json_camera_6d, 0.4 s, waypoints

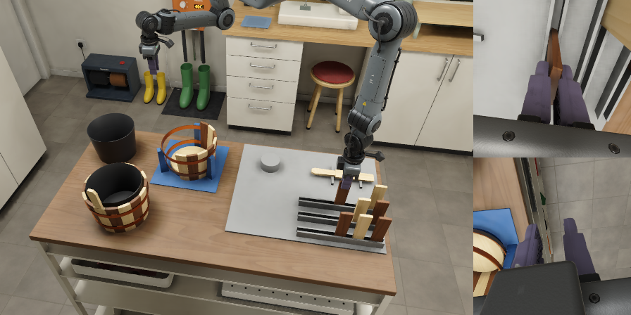R -348 -373 1646, -1 72 69, 9 -69 72, 25. L 381 92 1362, -1 72 69, -16 68 -71, 10. Base. Camera 1155, 1 -72 -69
{"right": {"position": [-0.348, -0.373, 1.646], "rotation": [-0.995, -0.072, 0.062, 0.095, -0.691, 0.717], "gripper": 0.025}, "left": {"position": [0.381, 0.092, 1.362], "rotation": [0.986, 0.118, -0.115, -0.164, 0.684, -0.711], "gripper": 0.010}, "base": [0.000, 0.000, 0.000]}

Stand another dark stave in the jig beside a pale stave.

{"right": {"position": [-0.348, -0.373, 1.646], "rotation": [-0.995, -0.072, 0.063, 0.095, -0.691, 0.717], "gripper": 0.025}, "left": {"position": [0.380, 0.069, 1.340], "rotation": [0.986, 0.118, -0.114, -0.164, 0.684, -0.711], "gripper": 0.007}, "base": [0.000, 0.000, 0.000]}
